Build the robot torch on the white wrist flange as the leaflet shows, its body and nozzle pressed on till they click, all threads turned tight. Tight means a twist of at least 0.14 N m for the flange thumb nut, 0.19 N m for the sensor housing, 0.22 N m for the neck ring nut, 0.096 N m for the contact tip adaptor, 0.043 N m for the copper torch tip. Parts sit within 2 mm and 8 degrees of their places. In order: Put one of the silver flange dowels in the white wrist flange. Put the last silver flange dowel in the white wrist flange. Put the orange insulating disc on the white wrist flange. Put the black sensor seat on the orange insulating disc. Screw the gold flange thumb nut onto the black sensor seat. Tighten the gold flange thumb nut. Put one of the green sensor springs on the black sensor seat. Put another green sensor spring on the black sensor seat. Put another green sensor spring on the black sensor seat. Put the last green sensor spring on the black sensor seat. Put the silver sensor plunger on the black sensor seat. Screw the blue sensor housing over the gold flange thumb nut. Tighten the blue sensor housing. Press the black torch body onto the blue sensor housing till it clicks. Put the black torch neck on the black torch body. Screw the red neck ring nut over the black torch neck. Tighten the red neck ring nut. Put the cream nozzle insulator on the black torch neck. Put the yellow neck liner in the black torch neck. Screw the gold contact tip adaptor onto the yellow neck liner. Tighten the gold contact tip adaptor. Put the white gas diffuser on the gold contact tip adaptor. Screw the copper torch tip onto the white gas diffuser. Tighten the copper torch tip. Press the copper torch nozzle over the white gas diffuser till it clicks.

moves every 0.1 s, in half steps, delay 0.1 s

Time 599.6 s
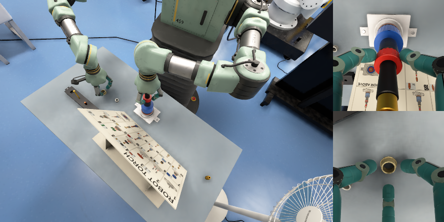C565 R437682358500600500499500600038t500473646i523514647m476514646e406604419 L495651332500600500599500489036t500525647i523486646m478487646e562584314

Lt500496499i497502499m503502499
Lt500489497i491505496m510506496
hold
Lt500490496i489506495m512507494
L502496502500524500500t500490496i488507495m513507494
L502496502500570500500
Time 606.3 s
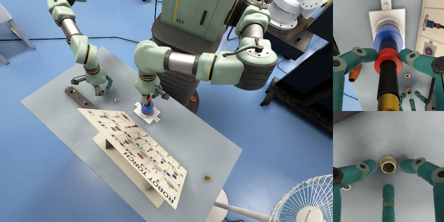C565 R436682358500600500499500600038t500473646i523514647m476514646e406604419 L495651332500600500478500402035t500525647i523487647m478487647e561576316

Lt500484492i479511489m520513489
Lt500481491i477513487m522514487
Lt500482492
L504498501500526500500i478512488
L504498501500572500500t500483492
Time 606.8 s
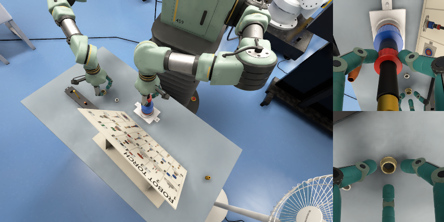C565 R436682358500600500499500600038t500473646i523514647m476514646e406604419 L495652332500600500479500402032t500523646i521488646m479488646e561576316

L504496501500618500500
L502496502500648500500
L502496502500660502500i480513489m523511488
L502498502500664500500
L504498501500664500500
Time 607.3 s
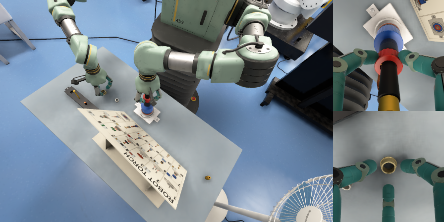C565 R436682358500600500499500600038t500473646i523514647m476514646e406604419 L495652332500600500422500438031t500523646i520487646m478489646e561574317

L504498501500666500500
L504496501500646500500
L502496502500612500500i481514489m523510488
L502496502500576500500
L502496502500554500500
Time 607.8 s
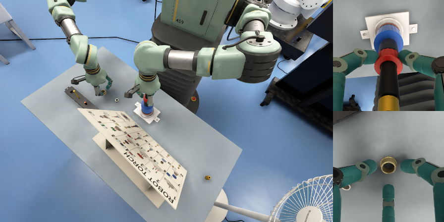C565 R436682358500600500499500600038t500473646i523514647m476514646e406604419 L495652332500600500406500533031t500523646i520487646m479489646e560571318

L502496502500544500500
L502496502500540500500
L502496502500540500500
L502496502500540500500
L504496501500540500500
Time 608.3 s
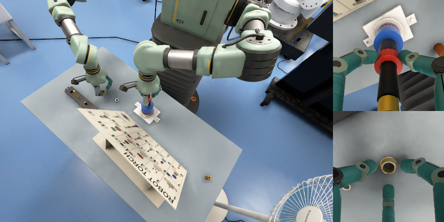C565 R436682358500600500499500600038t500473646i523514647m476514646e406604419 L495652332500600500419500559031t500523646i520488646m479489646e560570318

L504496501500540500500
L504496501500540500500
L502496502500540500500i482516489m524508488
L502496502500540500500
L502496502500540500500
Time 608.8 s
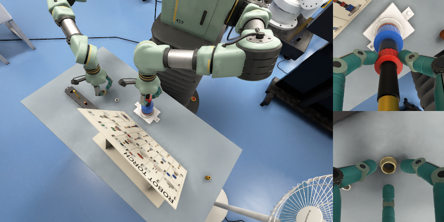C565 R436682358500600500499500600038t500473646i523514647m476514646e406604419 L495652332501600500439500580031t500523646i519486646m478490646e560569318

L502496502500536500500
L502496502500528500500i483518489m525506488
L502496502500522502500
L504496501500518502500i484520489m526505488
L504496501500516500500
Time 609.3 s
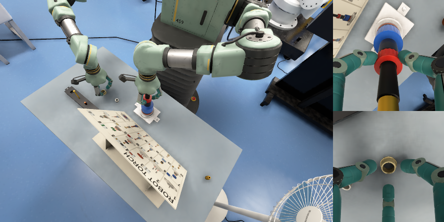C565 R436682358500600500499500600038t500473646i523514647m476514646e406604419 L495652333501600500456501590031t500523646i519486646m478491646e560569319

L504496501500516500500
L502496502500514500500i484521488m526504488
L502496502500514500500
L502496502500514500500m527503488
L502496502500516500500
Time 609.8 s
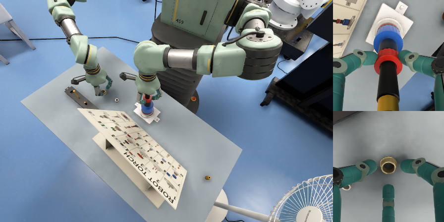C565 R436682358500600500499500600038t500473646i523514647m476514646e406604419 L495652333500600500466500594031t500523646i519486646m478491646e560569319

L502496502500516500500i485522488
L502496502500516500500
L502498502500496500500i485523488m528502488
hold
hold
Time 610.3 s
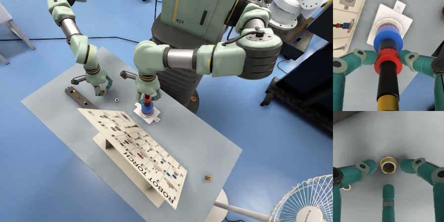C565 R436682358500600500499500600038t500473646i523514647m476514646e406604419 L495652332501600500472500596031t500523646i520487646m479490646e560569319

hold
hold
R502510502 Lt500491496i489510494m513504494
R500522502 L502496502t500499500i499501500m501501500
R500530502 Lt500501500i501499500m499500500
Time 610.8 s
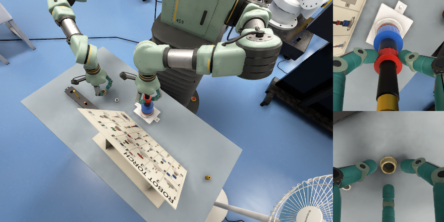C565 R437682358500600500499500600038t500473646i523514647m476514646e406604419 L495652332501600500468500595031t500523646i521488646m480488646e560569319

R500530502t500504500i496498500m503498500 L504492501t500502500i502499500m498499500
R502520502t500505500i495497500m504498500 L504474501t500503500i503499500m498498500
Rm504498500 L504448501t500504500i503499500m498498500
Rt500505500i495497500m504498500 L502412502t500503500
Rt500505500i495497500m504498500 L504386499t500496500i497502500m504501500
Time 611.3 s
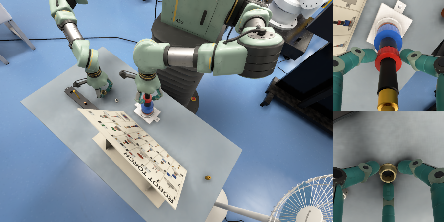C565 R436687358500600500499500600030t500477646i520511647m480512646e406607418 L495649333501600500469500595039t500527646i524486646m476487646e560567319

R502498502t500505500i495497500m504498500 L512370496500494500500t500496500m504502500
Rt500505500i495497500m504498500 L525374489500482500500t500496500m504502500
Rt500505500i495497500m504497500 L556414468500460500500t500499500i499501500
Rt500502499i496498498m503498499 L588462446500436500500t500496499i495503498m505503498
Rt500505497i492496495m507496496 L610506429500420500500t500499500i499501500m501501500
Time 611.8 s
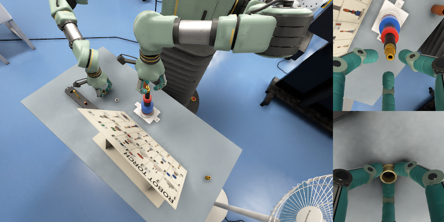C565 R436687358500600500499500600020t500483647i515509647m483510647e406607418 L496629331500600500464500593032t500524646i521487646m480488646e566554322

Rt500506496i491495494m509495495 L618530418500410500500t500496499i495503498m505503498
L620542414500408500500t500500501i500500501m500500501
Ri493495496m508496496 L618548414500406500500t500497499i496503498m504503498
L614552413500406500500t500501501i502499501m497498501
L611556411500406500500i502499501
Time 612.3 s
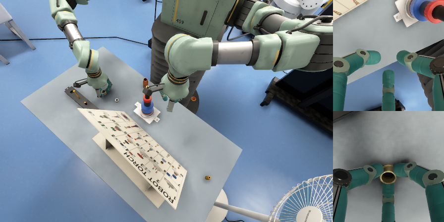C565 R436687358500600500499500600018t500483646i514508646m484509646e406607418 L519632315500600500418500557025t500521646i518490646m483490646e587557317

L607558409500406500500t500502501
L607562405500406498500
L602564404500408498500
L598566403500408498500
L594568401498408500500
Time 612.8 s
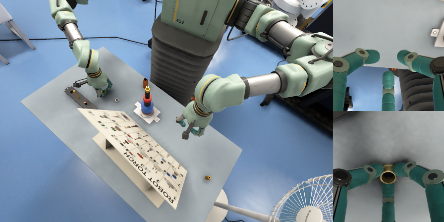C565 R436687358500600500499500600018t500483646i514508646m484509646e406607418 L537642299500600501400500504029t500522647i519489646m481489646e605566314

L590568400498406500500
L585572396498406500500
L581574395500406498500
L575578393500408500500
L567578394498410500500
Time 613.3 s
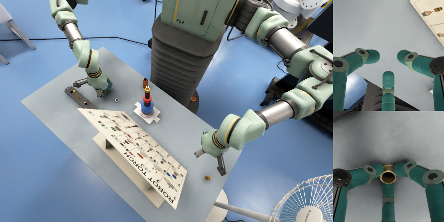C565 R436687358500600500499500600018t500483646i514508646m484509646e406607418 L555657277500600501420501440029t500522647i519489646m481489646e613578312

L556576402498416500500
L545570411498424498500
L531562429498436498500
L521552445498450498500
L512534466498466500500
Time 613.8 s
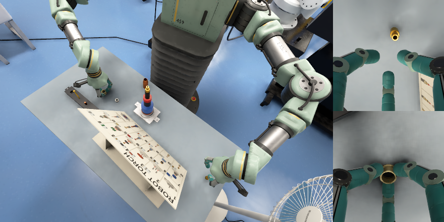C565 R436687358500600500499500600018t500483646i514508646m484509646e406607418 L565671260500600501459501409029t500522647i519489646m481489646e609590310

hold
hold
hold
hold
hold
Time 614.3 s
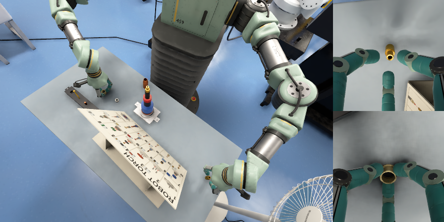C565 R436687358500600500499500600018t500483646i514508646m484509646e406607418 L567676254500600501477500403029t500522647i519489646m481489646e605595309

hold
hold
hold
L501496504
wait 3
R504476501
R508452499
R523422491
R540400485
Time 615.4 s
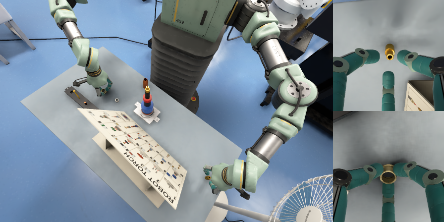C565 R437685358500600500499500600018t500483646i514508646m484509646e406606419 L567676254500600500477500403029t500522647i519489646m481489646e606595309

R559388476500498500500
R573382470
R582384467
R588384464 L500498502
R592388464
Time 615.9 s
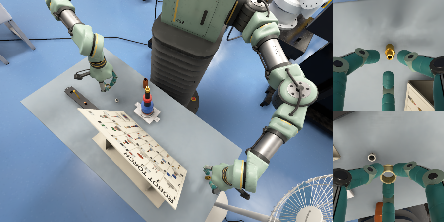C565 R447665353500600499498501600018t500483646i514508646m484509646e408597411 L567676254500600500477500403029t500522647i519489646m481489646e606595309

R596390461
R598394461
R600396461500498500500i494496497m508496496
R602398461
R604400460
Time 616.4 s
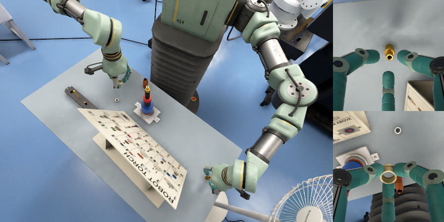C565 R465645345499600500498500600018t500483646i514508646m484509646e416585396 L567677254500600500477500403029t500522647i519489646m481489646e605595309

R605404458
R605412458
R604428460
R596448463500498498500
R573482472
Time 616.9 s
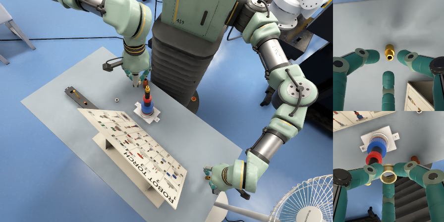C565 R487626336499600500497500600018t500483646i514508646m484509646e430574380 L567677254500600501477500403029t500522647i519489646m481489646e605595309

R550510483
R525520493
hold
hold
hold
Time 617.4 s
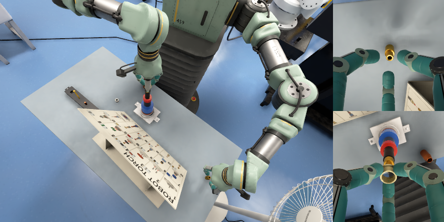C565 R495627332500600500496500600018t500483646i514508646m484509646e438574373 L567677254500600501477500403029t500522647i519489646m481489646e605595309

hold
hold
hold
hold
R497498504
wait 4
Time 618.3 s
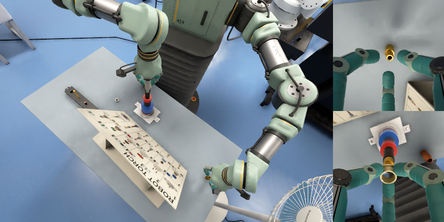C565 R495627332500600499496501600018t500483646i514508646m484509646e438574373 L567677254500600501477500403029t500522647i519489646m481489646e605595309

R498500502
R498502502
R498506502
R498510502
R499512504
R499512504
R499512504
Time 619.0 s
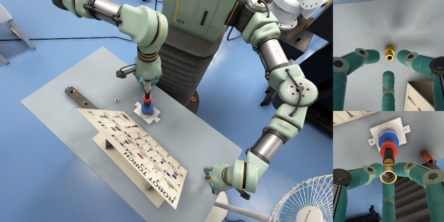C565 R495629332500600499496501600018t500483646i514508646m484509646e437575373 L567677254500600501477500403029t500522647i519489646m481489646e605595309

R499512504
R499514504
R500514502
R500514502
R500512502
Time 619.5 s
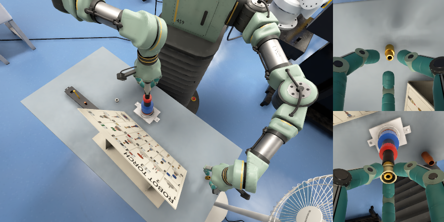C565 R495632333500600499496501600018t500483646i514508646m484509646e437577373 L567677254500600501477500403029t500522647i519489646m481489646e605595309

R499512504
R499512504
R498512502
R498510502
R498508502
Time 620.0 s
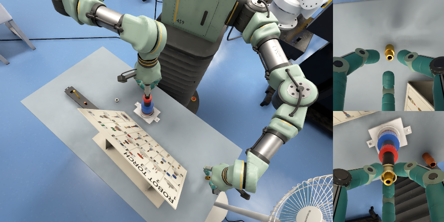C565 R495635332500600500496500600018t500483646i514508646m484509646e437579373 L567677254500600501477500403029t500522647i519489646m481489646e605595309

R501506504
R501504504
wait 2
R498502502t500503499i496498499m504498499
Rt500500501i499500500m500500501
Rt500498500i501501500m499501500
Rt500497500i503501500m498501500
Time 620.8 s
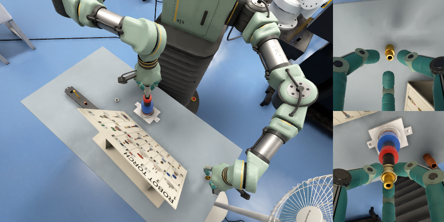C565 R495636332500600499496501600019t500483646i515508647m484509646e437580373 L567677254500600500477500403029t500522647i519489646m481489646e605595309

Rt500496499i504502499m497502499
Rt500496500i504502500m496502500
hold
hold
R501496504t500499500i502501500m500500501
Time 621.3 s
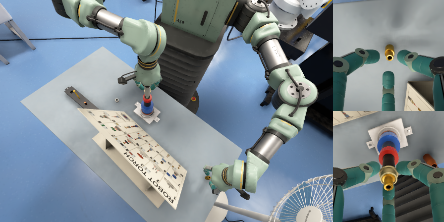C565 R495636332500600500496500600028t500478646i519510646m480512646e437580373 L567677254500600501477500403029t500522647i519489646m481489646e605595309

Rt500499500
R501482504t500499500i501501500m500500501
R499460504
R485440506t500504500i496498500m504497499
R461432509m504497499
R427452513
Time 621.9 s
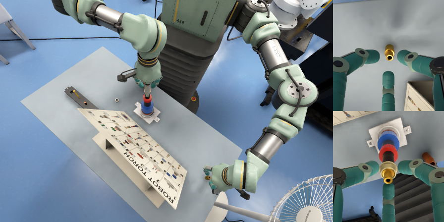C565 R494632332500600499496501600030t500477646i520511646m480512647e437577373 L567677254500600501477500403029t500522647i519489646m481489646e605595309

R393486518t500502499i497498498m504498498
R370522521t500501500i499500500m501500500
R358544524502502500500t500502499i497498499m503499499
R354556525t500505498i493496497m506497497
R354560525t500505498m507496497
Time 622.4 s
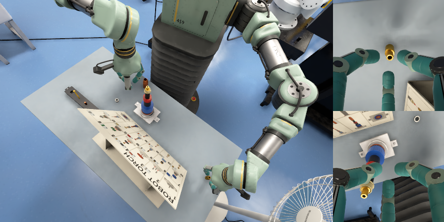C565 R476630335500600499496501600020t500482646i516509646m485509646e425575385 L567677254500600500477500403029t500522647i519489646m481489646e605595309

R356564525t500497501i502502501m497501501
R358566526500502502500t500499501i501501501m499500501
R358568526t500496502i505503503m495503503
R360568524i503502502
R360570524
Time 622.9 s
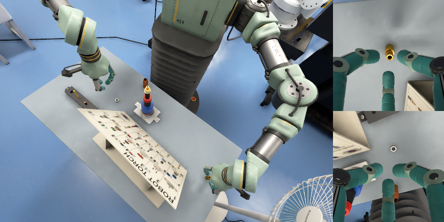C565 R451641339500600500497500600016t500483645i513508645m487507645e413582401 L567677254500600500477500403029t500522647i519489646m481489646e605595309

R362570524
R368570523498502500500
R380566522
R400560519
R419552515
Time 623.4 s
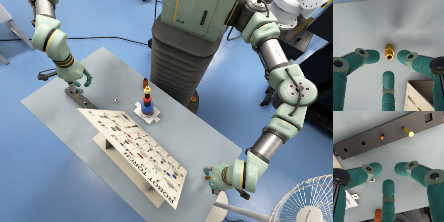C565 R422656344501600500498500600020t500481646i516509647m485509646e407590413 L567676254500600500477500403029t500522647i519489646m481489646e605595309

R445540511
R469524506500500502500
R486510504
hold
hold
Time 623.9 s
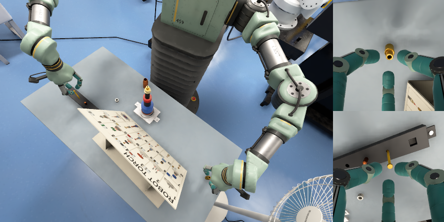C565 R411664346500600500499500600020t500481646i516509647m485509646e406594416 L567676254500600500477500403029t500522647i519489646m481489646e605595309

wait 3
R504496501
hold
hold
R504496499
hold
hold
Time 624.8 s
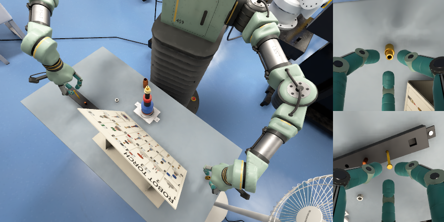C565 R411664346500600500499500600020t500481646i516509647m485509646e406594416 L567676254500600500477500403029t500522647i519489646m481489646e605595309

R502498502
R500500502
R499510504
R497522504
R497530504
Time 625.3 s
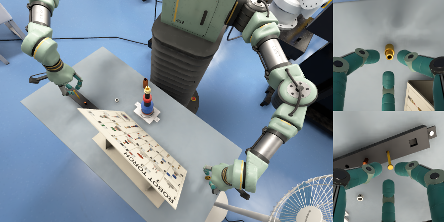C565 R411665346500600500499500600020t500481646i516509647m485509646e406594416 L567676254500600500477500403029t500522647i519489646m481489646e605595309

R499530504
R500520502
hold
hold
Rt500503500i497498500m503498500
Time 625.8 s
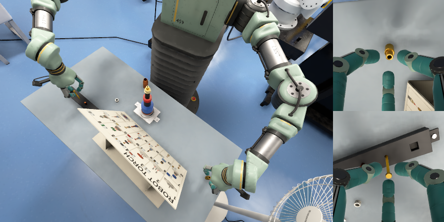C565 R410670346500600500499500600020t500481646i516509647m485509646e406597415 L567677254500600500477500403029t500522647i519489646m481489646e605595309

Rt500504500i496497500m504498500
Rt500504500i496497500
Rt500504500i495497500m504498500
Rt500504500i495497500m504498500
Rt500504500i495497500m504497500
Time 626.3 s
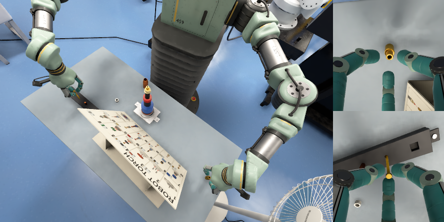C565 R410670346500600500499500600012t500486646i512507647m488507646e406597415 L567676254500600500477500403029t500522647i519489646m481489646e605595309

Rt500504500i495497500m504497500
Rt500501500i499499499m501499499
Rt500503498i495497496m505498497
Rt500506496i491495493m509495494
Rt500507497i491495495m509495495
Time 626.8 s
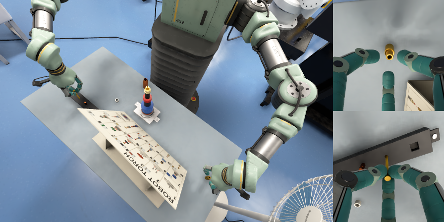C565 R410670346500600500499500600002t500490646i507504646m492505646e406597415 L567676254500600500477500403029t500522647i519489646m481489646e605595309

hold
Rt500505498m507496497
hold
hold
R502476502
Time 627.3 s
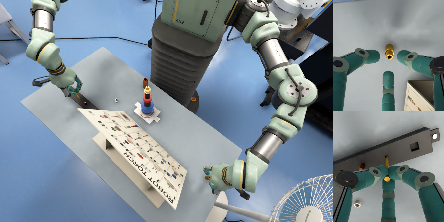C565 R410670346500600500499500600000t500490646i506503646m493504646e406597415 L567677254500600500477500403029t500522647i519489646m481489646e605595309

R508452501
R532426498
R560410494500502500500
R588404491
R605402486
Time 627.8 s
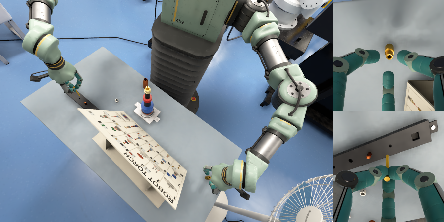C565 R415660345500600500499500600000t500490646i506503646m493504646e406592416 L567676254500600500477500403029t500522647i519489646m481489646e605595309

R615404485
R619406485
R621408484
R621410486i494496497m507495496
R623410486
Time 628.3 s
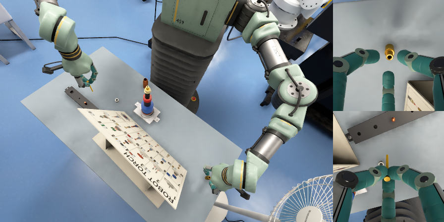C565 R437642342500600500500500600000t500490646i506503646m493504646e410583408 L567677254500600500477500403029t500522647i519489646m481489646e605595309

R625414486
R625414484
R625416484500502500500
R627416484
R627420486
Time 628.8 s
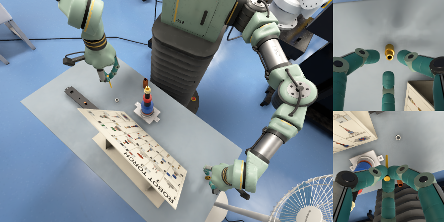C565 R458627338499600500500500600000t500490646i506503646m493504646e418574396 L567677254500600501477500403029t500522647i519489646m481489646e605595309

R627422486
R625426486
R619434487
R609448488
R588470491
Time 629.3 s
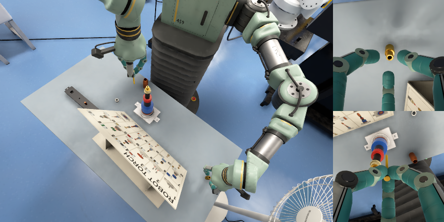C565 R484612334499600500500500600000t500490646i506503646m493504646e432564383 L567677254500600501477500403029t500522647i519489646m481489646e605595309

R566492493
R538502497
hold
hold
hold
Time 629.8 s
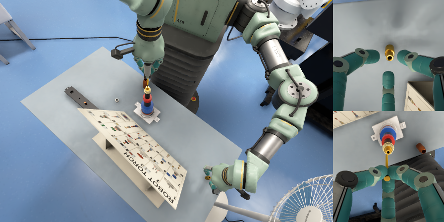C565 R495610333499600500500500600000t500490646i506503646m493504646e441561376 L567677254500600501477500403029t500522647i519489646m481489646e605595309

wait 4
R497500504
Rm506494495
hold
hold
hold
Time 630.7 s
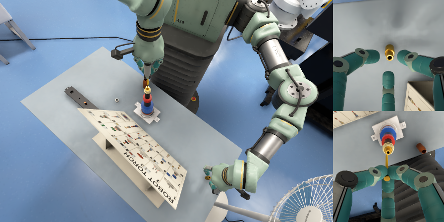C565 R495610333500600500500500600000t500490646i506503646m493503646e441562376 L567677254500600501477500403029t500522647i519489646m481489646e605595309

R499498504
R497498508
R497502508
R497506508
R499510506t500506497m507496496
